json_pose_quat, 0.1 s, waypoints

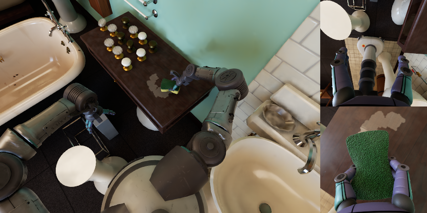R 356 -396 739, 46 32 -83, 57 -82 -1, 32, tips 0 -25 96, 8 19 97, -8 19 97. L 325 -21 912, 0 0 -100, 0 -100 0, 83, tips 0 50 96, 8 -49 97, -8 -49 97. Camera 28 -41 1467, 34 -29 -90, -65 -76 0
{"right": {"position": [0.356, -0.396, 0.739], "rotation": [0.090, -0.913, -0.285, -0.278], "gripper": 0.032, "thumb": [0.000, -0.025, 0.096], "index": [0.008, 0.019, 0.097], "middle": [-0.008, 0.019, 0.097]}, "left": {"position": [0.325, -0.021, 0.912], "rotation": [0.000, -1.000, 0.000, 0.000], "gripper": 0.083, "thumb": [0.000, 0.050, 0.096], "index": [0.008, -0.049, 0.097], "middle": [-0.008, -0.049, 0.097]}}

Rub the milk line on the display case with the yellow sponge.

{"right": {"position": [0.323, -0.394, 0.730], "rotation": [0.126, -0.870, -0.385, -0.282], "gripper": 0.018, "thumb": [0.000, -0.015, 0.094], "index": [0.008, 0.010, 0.095], "middle": [-0.008, 0.011, 0.096]}, "left": {"position": [0.325, -0.020, 0.913]}}
